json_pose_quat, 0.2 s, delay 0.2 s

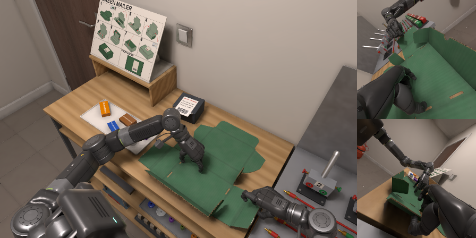R 572 -205 880, -1 50 -86, -2 86 50, 25, tips 16 19 107, 16 75 108, 6 43 74, -10 41 66, -22 39 60. L 599 59 837, 1 0 -100, -8 100 0, 43, tips 16 -8 124, 14 -88 125, 6 -44 73, -10 -41 65, -21 -39 59. Base. Camera 142 -248 1686, 53 44 -73, 63 -77 0
{"right": {"position": [0.572, -0.205, 0.880], "rotation": [0.000, 0.011, -0.965, -0.260], "gripper": 0.025, "thumb": [0.016, 0.019, 0.107], "index": [0.016, 0.075, 0.108], "middle": [0.006, 0.043, 0.074], "ring": [-0.010, 0.041, 0.066], "little": [-0.022, 0.039, 0.060]}, "left": {"position": [0.599, 0.059, 0.837], "rotation": [0.006, -0.041, 0.999, 0.000], "gripper": 0.043, "thumb": [0.016, -0.008, 0.124], "index": [0.014, -0.088, 0.125], "middle": [0.006, -0.044, 0.073], "ring": [-0.010, -0.041, 0.065], "little": [-0.021, -0.039, 0.059]}, "base": [0.000, 0.000, 0.000]}

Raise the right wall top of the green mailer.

{"right": {"position": [0.559, -0.169, 0.927], "rotation": [0.002, 0.010, -0.953, -0.302], "index": [0.017, 0.074, 0.107], "middle": [0.006, 0.043, 0.075], "little": [-0.021, 0.039, 0.060]}, "left": {"position": [0.598, 0.061, 0.820], "rotation": [0.001, -0.040, 0.999, 0.005], "gripper": 0.048, "thumb": [0.014, -0.004, 0.124], "index": [0.015, -0.090, 0.125], "middle": [0.007, -0.044, 0.073], "ring": [-0.010, -0.041, 0.064], "little": [-0.021, -0.040, 0.058]}}
